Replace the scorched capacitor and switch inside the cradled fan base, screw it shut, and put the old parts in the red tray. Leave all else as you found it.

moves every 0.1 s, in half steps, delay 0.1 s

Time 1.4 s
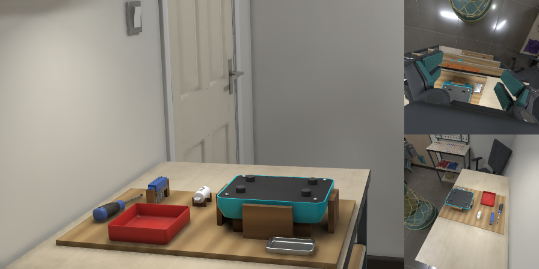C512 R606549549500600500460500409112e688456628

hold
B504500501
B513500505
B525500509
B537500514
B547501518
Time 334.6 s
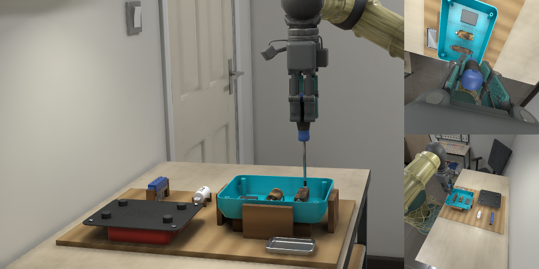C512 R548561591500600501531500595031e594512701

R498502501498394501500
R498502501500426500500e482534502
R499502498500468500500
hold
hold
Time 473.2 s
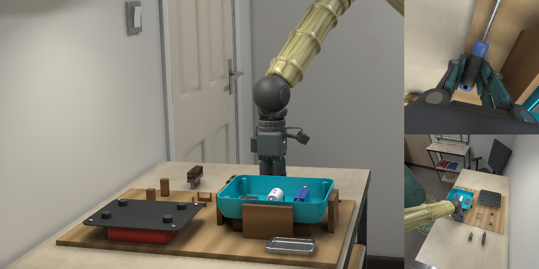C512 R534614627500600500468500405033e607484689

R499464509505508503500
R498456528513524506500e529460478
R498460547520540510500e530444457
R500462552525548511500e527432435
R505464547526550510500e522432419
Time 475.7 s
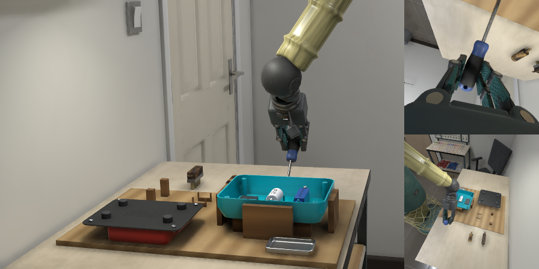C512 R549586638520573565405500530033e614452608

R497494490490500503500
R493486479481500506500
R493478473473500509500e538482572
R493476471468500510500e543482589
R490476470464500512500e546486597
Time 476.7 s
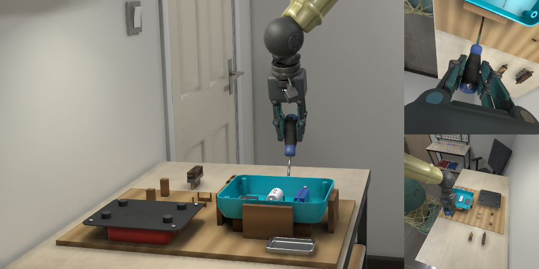C512 R546578627509596528404500530031e629448640

R491488471464500512500e524522595
R491490473464500512500e522526596
R492492475464500512500e520532596
R493494479464502512500e520536594
R498498488470502510500e518536582
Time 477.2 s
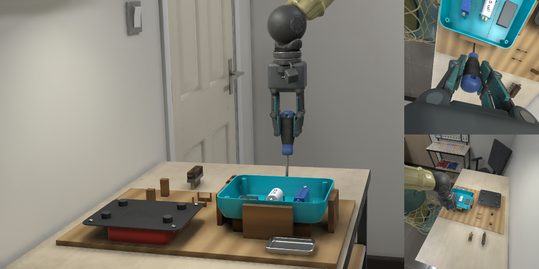C512 R543575619499600496404500529031e635453664

R501498496479500507500e514532565
R501498497489500504500
R499492498
R498454492510500497500e509480470
R496412487521500493500e516460432
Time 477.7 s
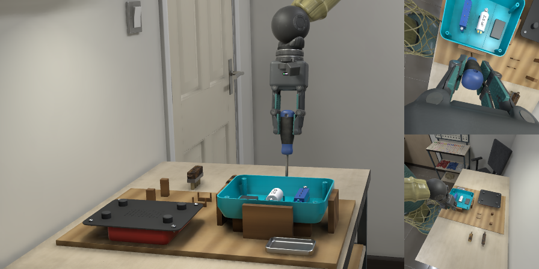C512 R543574618494598480405500530031e639459678

R496390480527498491500e519452414
R496398480527500491500e515460417
R497436490517500494500e508476445
R499478496e501492479
R498498501e497500497
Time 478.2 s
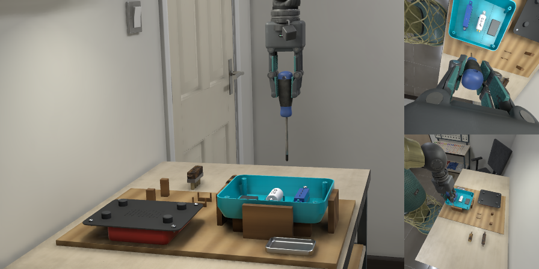C512 R542551614500600499405500530031e643449660

Re497500499
hold
hold
hold
R501500502502500499500
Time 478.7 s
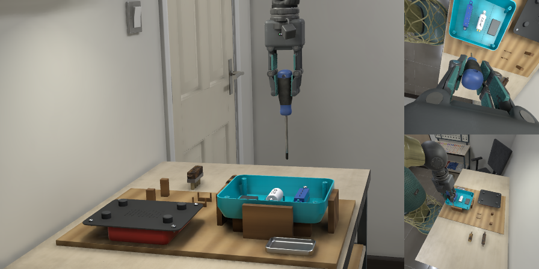C512 R542551614500600499404500529031e643449660

hold
R501498497500492500500
R501500491500454500500e486522542
R502502487500414500500e473540574
R501502485500394500500e467550582
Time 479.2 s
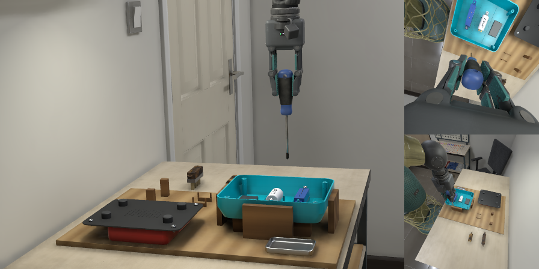C512 R542551613500600500401500515031e642451663

R503500482499390498500e464552577
R505500477500390500500e461552567
R505500475498390501500e461552561
R505502477497390499500e460552553
R506502479499390498500e458552547
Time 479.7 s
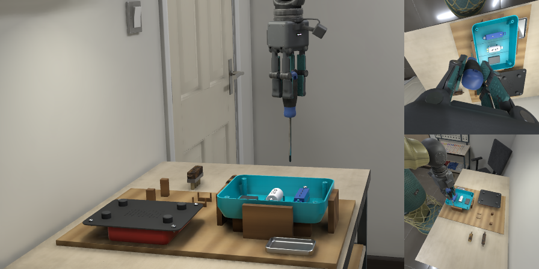C512 R543551608499600500436500423031e632464682

R506502479500390500500e459550543
R508500479500388500500e460550538
R508502479500388500500e460550532
R508502479500390500500e460548527
R508502479500390500500e461548523
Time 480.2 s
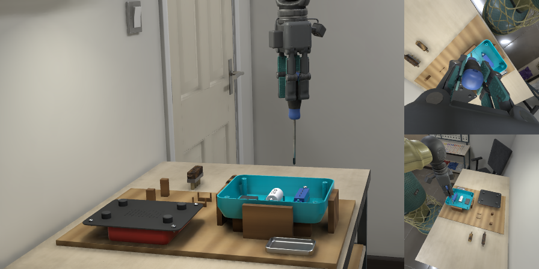C512 R545552603500600500534501406031e621478693

R508502479499390498500e461548521
R507502481499392498500e462546519
R505500482500390500500e463544516
R507500481500390500500e464544514
R507502481500390500500e464544512
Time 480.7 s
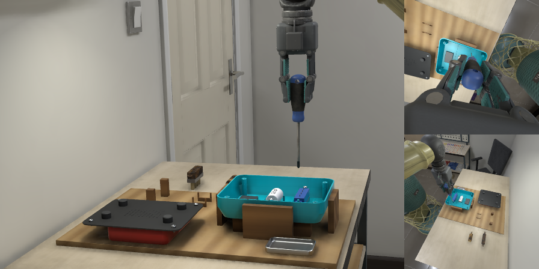C512 R546552598500600501598500482031e611491699

R505502482500390500500e463544510
R505502484500390500500e464544505
R505502484499390498500e464546505
R503502484499390498500e463544503
R502502487500390500500e465544503
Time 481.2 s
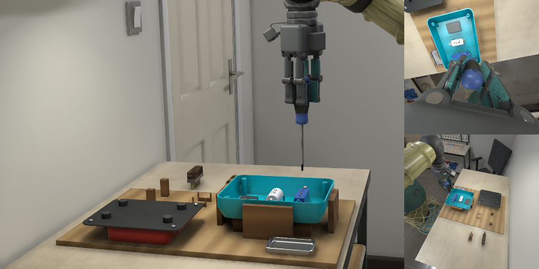C512 R548553594500600500565500576031e601503701

R503502489498390501500e467546502
R500502494500390500500e470548503
R499504498500396500500
R497504499500436500500
R500500500
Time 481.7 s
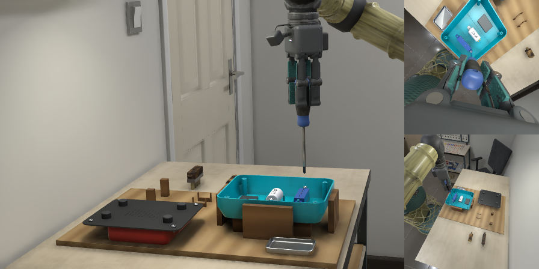C512 R548553592500600500469500595031e592515701

R502498499
R502498499500500500500
hold
hold
R501516497e495514504
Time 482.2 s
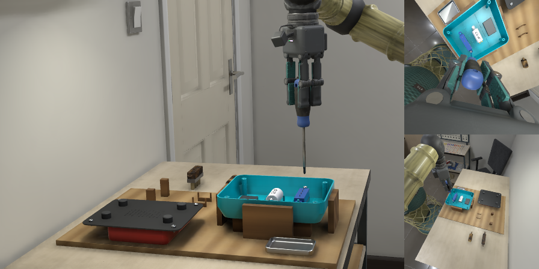C512 R548553592500600500460500592031e592516701

R503530497
R502524499
hold
hold
hold
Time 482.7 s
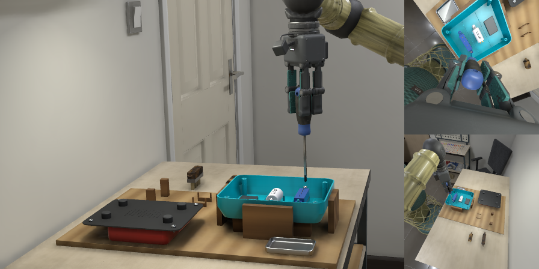C512 R548558591500600500460500592031e591518702

hold
R500504500
R500510500
R499512498
R499510498
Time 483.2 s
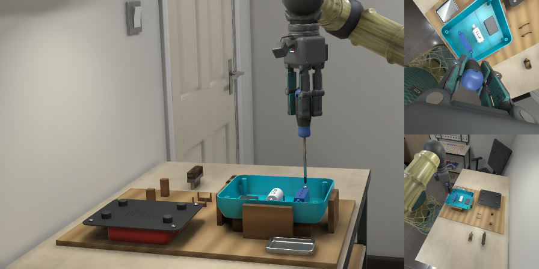C512 R548559592500600500460500592031e591518702

R502510499
R502510499
R502508499
R500500500
hold
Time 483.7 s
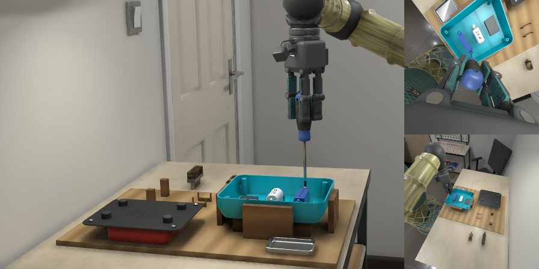C512 R548561591499600500460500592031e591519702

hold
hold
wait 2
R501502497
R501506497502508499500
R501506497500544500500
